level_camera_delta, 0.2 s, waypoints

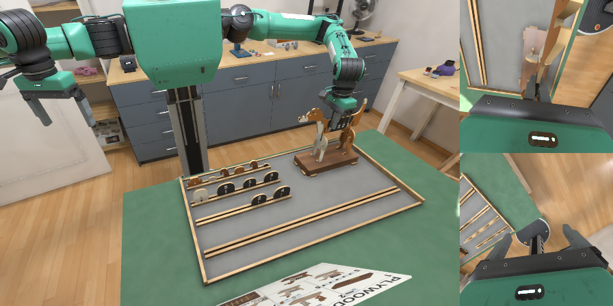R -426 296 503, 0 100 1, -100 0 7, 110. L 373 482 736, 0 100 0, -32 0 95, 6. Base. Camera 687, -2 64 77, 100 3 0

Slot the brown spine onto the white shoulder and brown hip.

R500500500500500500500 L500505501500500500494 B500500500
